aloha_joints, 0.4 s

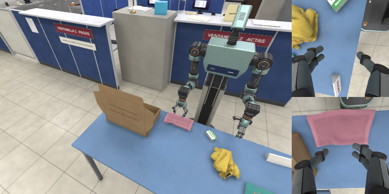R joints -5 -6 119 -6 -106 -93, 405 -219 128, 14 0 -99, 0 100 0, 60, tips 0 -39 146, 12 38 146, -12 38 146. L joints -7 4 123 4 -107 2, 390 250 131, 14 0 -99, -99 0 -14, 84, tips 0 51 145, 12 -50 146, -12 -50 147. Torso joints 829. Base. Camera 1311 -63 1122, -66 -35 -67, -45 89 -2
[-0.130, 0.074, 2.138, 0.077, -1.869, 0.041, 0.67, 0.000, 0.051, 0.145, 0.012, -0.050, 0.146, -0.012, -0.050, 0.147, -0.085, -0.101, 2.084, -0.106, -1.858, -1.619, 0.48, 0.000, -0.039, 0.146, 0.012, 0.038, 0.146, -0.012, 0.038, 0.146, 0.829, 0.000, 0.000, 0.000]

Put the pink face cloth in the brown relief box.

[-0.130, 0.073, 2.138, 0.076, -1.870, 0.040, 0.67, 0.000, 0.051, 0.145, 0.012, -0.051, 0.146, -0.012, -0.050, 0.147, -0.083, -0.074, 1.904, -0.064, -1.767, -1.588, 0.48, 0.000, -0.039, 0.146, 0.012, 0.038, 0.146, -0.012, 0.038, 0.146, 0.829, 0.000, 0.000, 0.000]
